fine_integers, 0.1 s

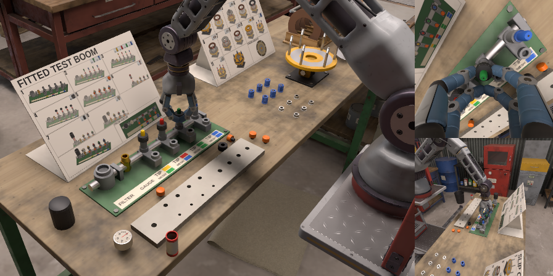R 840 -2 894, 0 0 -100, -72 -69 0, 22, tips 18 -19 146, 18 19 146, -18 5 142, -18 -5 142. Base. Camera 162 734 1576, 48 -63 -61, -78 -63 3
83956,-197,89432,28894,-12316,-22,2205,1757,-1875,14614,1842,1930,14644,-1842,505,14179,-1842,-523,14169,0,0,0

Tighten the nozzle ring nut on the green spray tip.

83786,-49,89632,28867,-12360,-53,2253,1787,-1936,14600,1842,2030,14644,-1842,605,14179,-1842,-523,14069,-1,0,3
